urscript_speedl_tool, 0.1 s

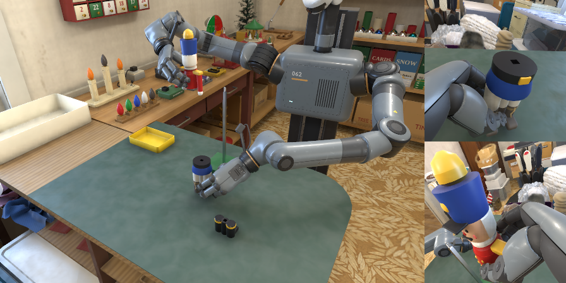R -75 310 905, 75 58 -33, -40 1 -91, 42, tips 16 18 123, 26 76 125, 6 76 125, -14 43 56. L -29 563 695, -61 70 36, 51 0 86, 14, tips 17 -32 123, 25 -62 125, 6 -63 124, -14 -43 57. Camera 604, -1 51 86, 100 1 0

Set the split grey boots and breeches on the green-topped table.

speedl(in_tool([0.000, 0.000, 0.000, 0.00, 0.00, 0.00]), a=5) # right
rq_move(182) # right
set_thumb([0.000, 0.000, 0.000]) # right
set_index([0.000, 0.000, 0.000]) # right
set_middle([0.000, 0.000, 0.000]) # right
set_ring([0.000, 0.000, 0.000]) # right
speedl(in_tool([-0.027, 0.006, 0.022, 0.00, 0.00, 0.00]), a=5) # left
rq_move(255) # left
set_thumb([0.000, 0.039, 0.017]) # left
set_index([0.010, -0.037, 0.014]) # left
set_middle([0.000, -0.018, 0.012]) # left
set_ring([0.000, 0.000, 0.000]) # left
